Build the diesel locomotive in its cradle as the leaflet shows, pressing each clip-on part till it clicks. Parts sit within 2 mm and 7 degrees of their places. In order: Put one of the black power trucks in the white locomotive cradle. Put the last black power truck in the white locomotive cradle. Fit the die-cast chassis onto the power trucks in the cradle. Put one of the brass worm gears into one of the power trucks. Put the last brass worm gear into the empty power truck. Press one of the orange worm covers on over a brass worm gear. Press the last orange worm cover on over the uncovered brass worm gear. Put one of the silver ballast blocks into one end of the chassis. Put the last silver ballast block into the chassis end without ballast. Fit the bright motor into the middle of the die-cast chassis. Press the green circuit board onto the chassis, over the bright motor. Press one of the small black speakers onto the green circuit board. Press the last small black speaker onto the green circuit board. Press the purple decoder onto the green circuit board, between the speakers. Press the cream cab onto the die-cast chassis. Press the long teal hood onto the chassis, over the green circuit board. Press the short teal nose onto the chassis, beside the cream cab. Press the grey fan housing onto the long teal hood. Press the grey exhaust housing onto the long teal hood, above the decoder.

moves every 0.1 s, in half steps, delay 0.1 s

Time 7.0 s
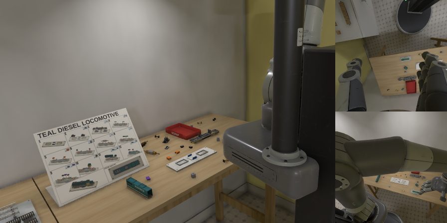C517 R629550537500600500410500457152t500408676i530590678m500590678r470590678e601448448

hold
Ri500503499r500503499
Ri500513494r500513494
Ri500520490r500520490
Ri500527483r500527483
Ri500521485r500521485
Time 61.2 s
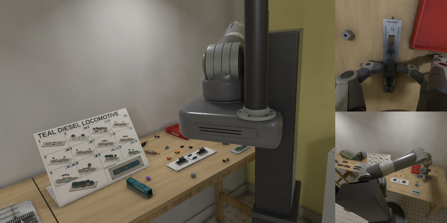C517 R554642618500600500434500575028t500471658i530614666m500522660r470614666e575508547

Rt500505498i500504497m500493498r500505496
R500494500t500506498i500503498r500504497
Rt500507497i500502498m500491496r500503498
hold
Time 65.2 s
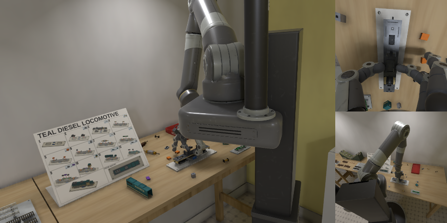C517 R517636541500600502438498579027t500472659i530595676m500522661r470597676e538470538

R498516500
R498514498
R500518498
R498526500
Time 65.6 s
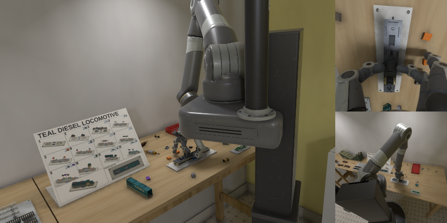C517 R517639541500600502438498579028t500472658i530595676m500523660r470597676e540474540

R498526500
hold
R500510500
R500500500
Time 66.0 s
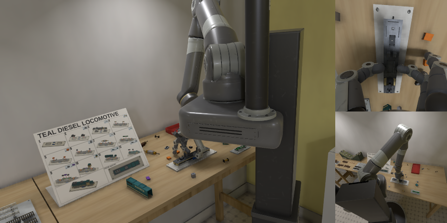C517 R517640541499600502438498579029t500472657i530595676m500524659r470597676e541475541

R500500500
R500500500
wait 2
Rt500509496m500485493
R500500500t500503499m500495498e494498500
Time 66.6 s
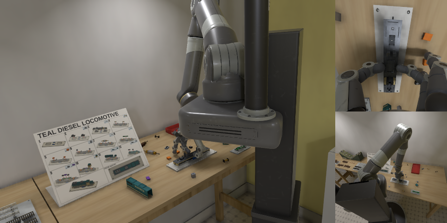C517 R517639541500600502438498579028t500472658i530595676m500523660r470597676e541474540

Rt500499500m500501500e494498500
R500498500t500498500m500502500
R500496498t500496500m500504500
R500492498t500496500i500508496m500506500r500508496
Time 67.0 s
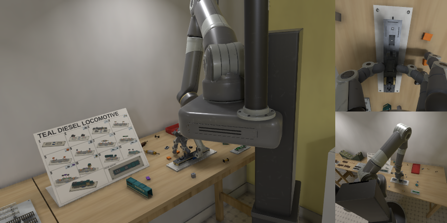C517 R517639541499600502438498579029t500471658i530595676m500523660r470597676e540474540

R500486500500496500500i500519490r500516491
R504482498500490500500t500499500i500520488r500520487
R512484499500478500500i500515490r500515489
R518488497500464500500r500510492
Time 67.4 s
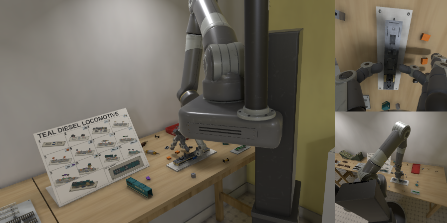C517 R517636541499600502436498576038t500468658i530613667m500529660r470612667e539470538

R524488496500448500500i500506495r500509492
R530488494498438500500i500505496r500505496
R532490494498432500500i500505496r500504496
R532494494500430500500i500505496
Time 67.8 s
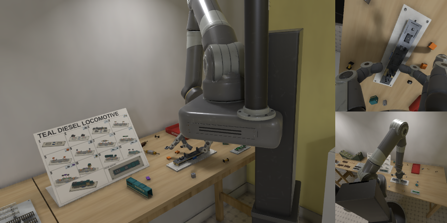C517 R522633540498600501412498547038t500468658i530618663m500529660r470621660e536466535

R535496492500428498500i500505496
R535498492500428498500
R533500490500430498500i500502498
R531502490500430500500i500502498
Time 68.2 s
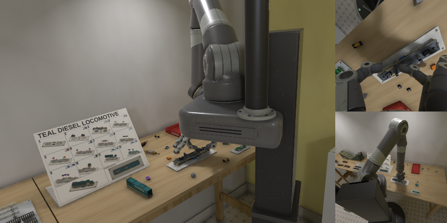C517 R530632538498600500400498493038t500468658i530623659m500529660r470624657e538465534

R531502490500430500500i500503497
R531504488500430498500e530504502
R529506486502430498500
R531508484500422500500
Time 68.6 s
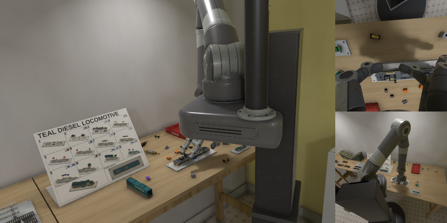C517 R536633536499600499417498444038t500468658i530622659m500529660r470624657e544465534

R531508484500426500500e536510504
R529510484502430498500e540512505
R527512482502428500500e540514505
R527512482500428500500e538514503
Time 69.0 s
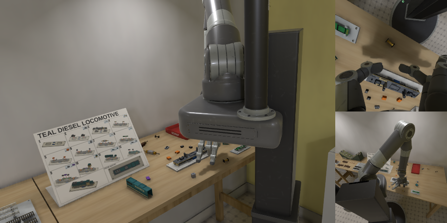C517 R543635533499600500461499408038t500468658i530622659m500529660r470624657e552467535

R527512482500430498500e540514503
R525512482500432500500e540514503
R523510486502440500500e536512500
R519508487502452500500e530512500
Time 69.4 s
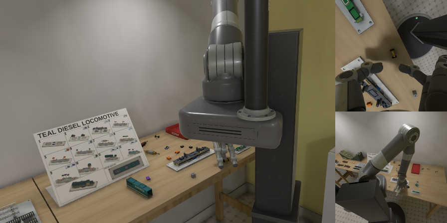C517 R549637529500600499515499401038t500468658i530622659m500529660r470624657e561470536

R513508489500466500500e522512501
R507508492500480500500e516510503
R504506498500492500500e508508503
Re502502500
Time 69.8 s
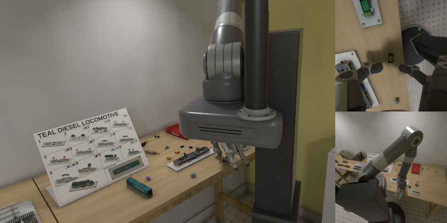C517 R552639527499600500542500409038t500468658i530622659m500529660r470624657e566473536

hold
hold
R500508500t500505500i500502498m500495500
R500518500t500506500e513522509
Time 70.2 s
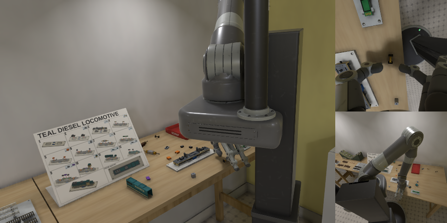C517 R552639527499600500543500410038t500468658i530622659m500529660r470624657e567473536

R498518500m500495500e518522507
R500512502t500504500i500503497m500495500e514514505
Rm500495500e508508503
Rt500503499m500495499
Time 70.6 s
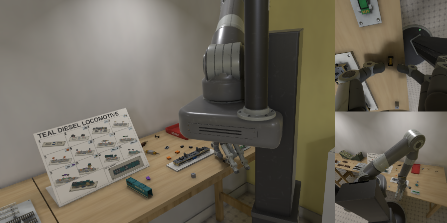C517 R552643527499600500543500410027t500473659i530621660m500523660r470624657e569477538

Rt500503499m500495499
Rt500504500m500495500
Rt500504500m500495500
R500500498500500498500t500504500m500495501
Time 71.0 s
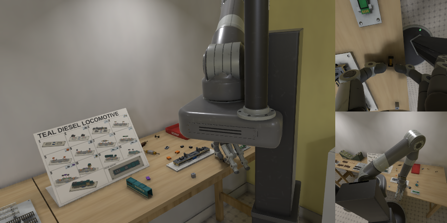C517 R552643527499600500543500410017t500477658i530621661m500517660r470624657e570477538

Rt500504499m500495500
Rt500504500m500495500
Rt500505500m500494500
Rt500500499m500499499
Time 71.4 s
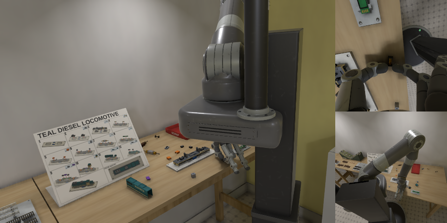C517 R552643526500600500543500410008t500481658i530621661m500512660r470624657e569477538

Rt500502498i500502498m500496497r500497503
Ri500499500m500495496r500494505
Rt500503499i500498501m500495498r500493506
Ri500499501r500492506
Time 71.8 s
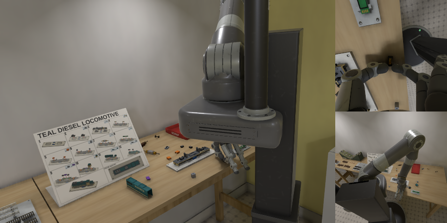C517 R552643526500600500543500410006t500481658i530619662m500511660r470622659e569477538

Rt500504498i500499500m500494497r500492506
Rt500505498i500499500m500493497r500492506
R500498502i500497502m500492496r500492505
R500488502i500492505m500491496r500492505e509488489
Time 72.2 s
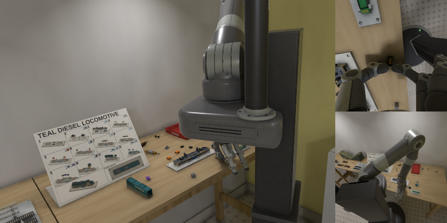C517 R552643526500600500543500410006t500482658i530614666m500511660r470612667e569477538

R496474502t500506497i500492505r500492505e507474480
R485460511500494500500i500492505m500491495r500492505e475456480
R470454526500490500500i500492505r500493504e437446484
R455460539500488500500i500492504e402450489
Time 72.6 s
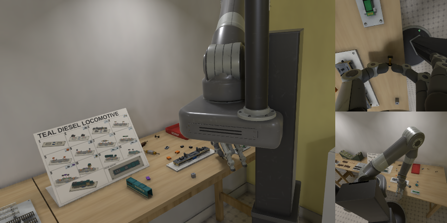C517 R551637528500600500544500410005t500482658i530606671m500510660r470603673e568471535

R447468548500486500500e382460490
R447474548498486500500e381470488
R449482547498488500500i500496501r500498501
R449488547500488500500
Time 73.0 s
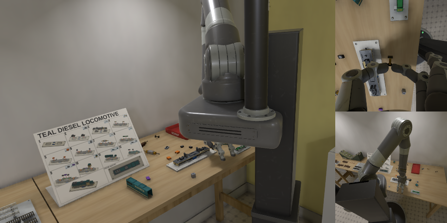C517 R540630537500600500553500415005t500482658i530598675m500510660r470598675e545462532

R453496541500486498500
R460504535500488498500
R472514524500492500500
R487522513502496500500
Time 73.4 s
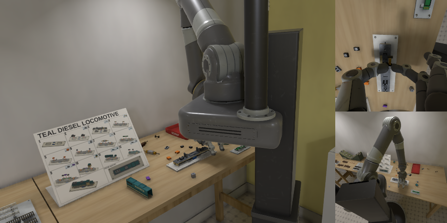C517 R530629546501600499561499420005t500482658i530594676m500510660r470597676e523463530

R496518504
R500506502
hold
hold
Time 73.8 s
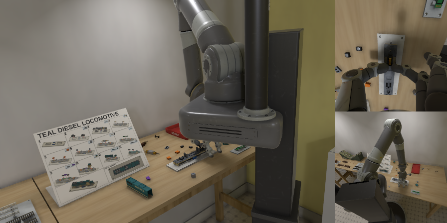C517 R528632548501600500562500422005t500482658i530594676m500510660r470597676e523466532

hold
hold
R500502500
R500506500502498500500
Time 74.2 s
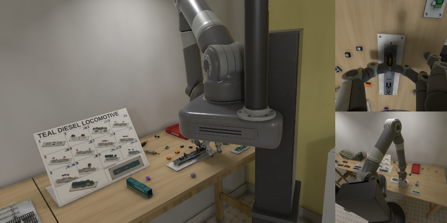C517 R528632548501600500562500422005t500482658i530594676m500510660r470597676e523466532

R502512500
R500516498
R500514498
R500510500
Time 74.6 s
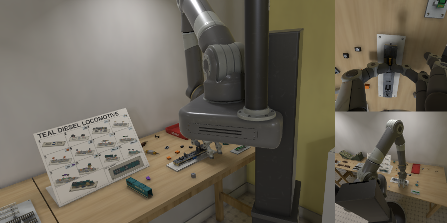C517 R528635548501600501563500422005t500482658i530594676m500510660r470597676e527467534

hold
hold
hold
Rt500503499m500495498
